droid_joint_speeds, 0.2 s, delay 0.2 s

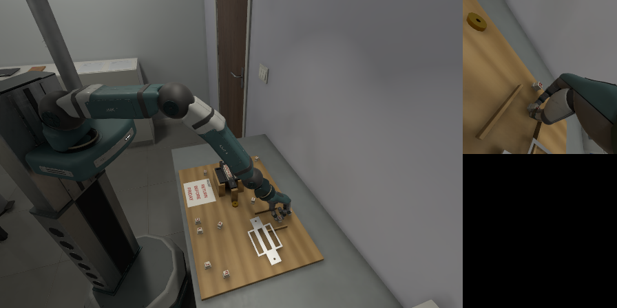R joints -9 76 70 -7 -24, 738 105 37, 13 -23 -97, 89 46 1, 2, tips 15 34 125, 16 59 126, 7 43 72. Torso joints 790. Base. Camera 667 -475 773, -17 77 -61, 98 22 1

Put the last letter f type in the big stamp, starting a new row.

[-0.05, 0.08, 0.31, -0.96, -1.09, 1.00, 0.000, 0.000, 0.000, 0.000, 0.000, 0.000, 0.000, 0.000, 0.000, 0.000, 0.000, 0.000, 0.00]
